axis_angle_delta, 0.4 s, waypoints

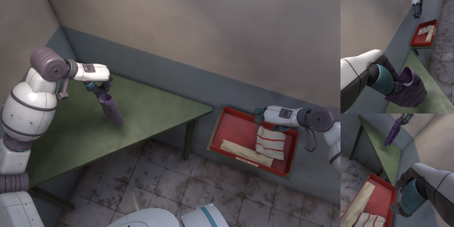R 380 -602 244, 15 -7 -99, 77 64 8, 40, tips 21 28 153, 30 88 155, 6 89 154. L 716 -59 337, 5 0 -100, -5 100 0, 0, tips 21 -46 154, 25 -65 155, 6 -61 154. Base. Camera 111 -87 1286, 40 -16 -90, -38 -92 0

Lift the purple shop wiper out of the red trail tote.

right thumb: 0.0 0.0 0.0; index: 0.0 0.0 0.0; middle: 0.0 0.0 0.0
left thumb: 0.4 -3.0 -1.2; index: 0.4 2.1 -0.9; middle: 0.1 0.9 -0.5
base: 0.0 0.0 0.0
